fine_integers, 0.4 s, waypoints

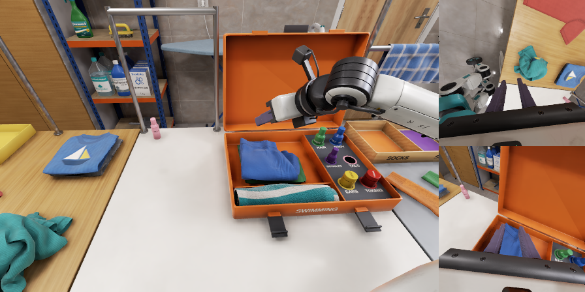R 526 -348 970, 73 -4 -68, -5 -100 0, 38. L 353 355 1022, 14 -26 -96, 99 2 14, 31. Base. Head -24 40. Camera 148 -35 1271, 70 -31 -64, -41 -91 0
52618,-34837,96978,28625,-708,12435,3786,35312,35532,102158,20138,20218,-1211,3115,0,0,0,-4203,6985

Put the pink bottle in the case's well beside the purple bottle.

60587,-20854,95919,28922,1177,13012,3786,35316,35541,102149,20135,20213,-1221,3115,1,-4,-4,-4197,6986
